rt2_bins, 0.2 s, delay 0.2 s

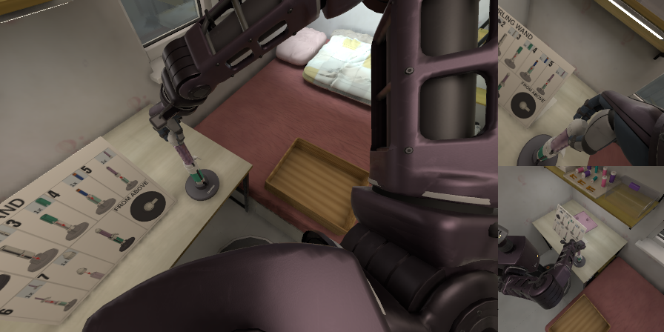R 407 113 1045, -10 8 -99, 67 74 -1, 22, tips 11 20 104, 20 54 105, 6 56 105, -8 36 47, -18 35 43. Base. Camera 115 -14 1360, 49 -10 -87, -20 -98 0

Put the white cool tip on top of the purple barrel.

0 128 127 128 129 128 69 232 128 128 128 128 128 128 128 128 128 128 128 128 128 128 128 128 128 128
